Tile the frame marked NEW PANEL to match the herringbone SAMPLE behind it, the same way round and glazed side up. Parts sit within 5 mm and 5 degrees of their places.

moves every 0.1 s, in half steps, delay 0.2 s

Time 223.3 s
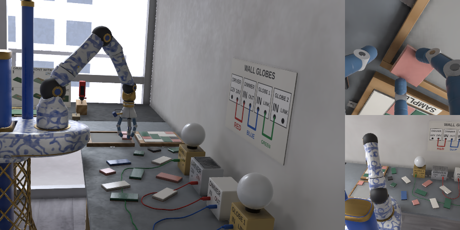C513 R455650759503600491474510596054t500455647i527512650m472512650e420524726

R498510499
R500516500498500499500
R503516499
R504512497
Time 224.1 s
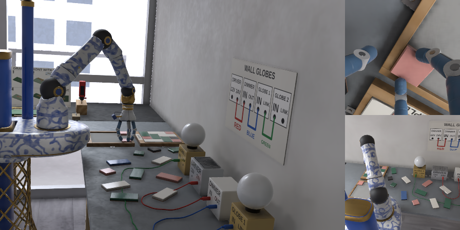C513 R455654759504599486474515595054t500455647i527512650m472512650e421527730

Ri490498498m510498498
Ri497500499m503499499
Rt500499500i501500500m499500500
Rt500498500i501501500m499501500
Rt500497500i502501500m498502500
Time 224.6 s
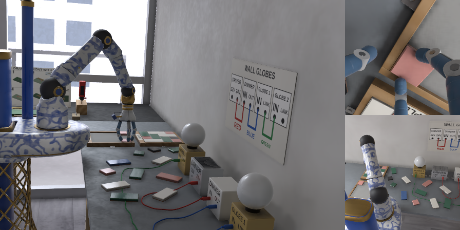C513 R455654759504599486474515595054t500455647i528512650m472512650e421527730

Rt500495500i504504498m496504498
Rt500490500i510508497m490508497
Ri512509497m488509497
Rt500496500i509507498m492507498
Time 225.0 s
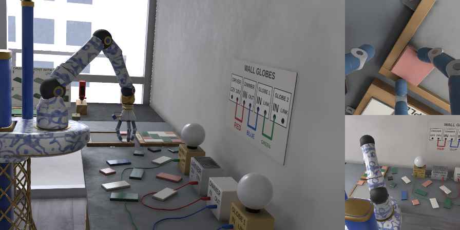C513 R455654759504599486474515595066t500448647i532516649m468516649e421527730

R500498500t500501500i504503499
R501490498t500503500i500501499m500501499
R504480495500506500500t500504500
R516468490500518500500t500505500
